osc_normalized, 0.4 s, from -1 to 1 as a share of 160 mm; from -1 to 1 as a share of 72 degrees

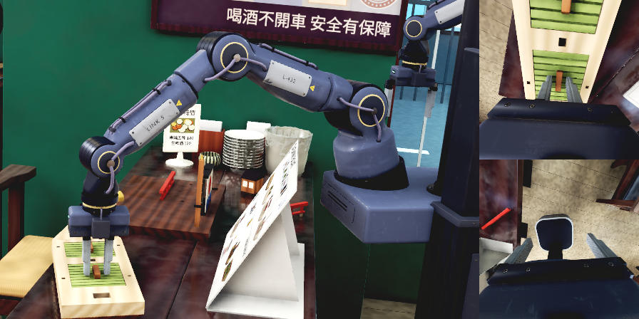R 367 -84 1059, 0 0 -100, 0 -100 0, 110. L -67 757 820, 0 0 -100, 3 -100 0, 27. Base. Camera -1474 885 1433, 93 -26 -26, -25 -97 8

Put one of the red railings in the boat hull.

[0.000, 0.000, 0.000, 0.000, 0.000, 0.000, -1.00, 0.142, -0.054, 0.183, 0.001, -0.004, -0.014, 0.27, 0.000, 0.000, 0.000]
